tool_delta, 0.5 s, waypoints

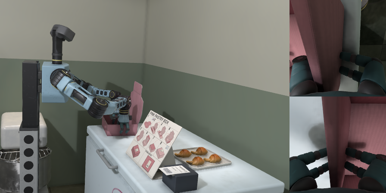R -103 601 1988, 1 100 0, -27 0 96, 26, tips 19 -21 108, 19 21 107, -19 22 108, -19 -20 107. L -170 610 2213, 9 95 -31, -25 32 92, 4, tips 19 10 105, 19 -10 107, -19 -11 107, -19 10 105. Base. Camera 612, 1 17 99, 100 -6 0

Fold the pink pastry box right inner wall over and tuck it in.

R500497503491501500482t500503499i500493498m500494498r500505498 L500502506501500500496t500491494i500514489m500513490r500487489 B500500500
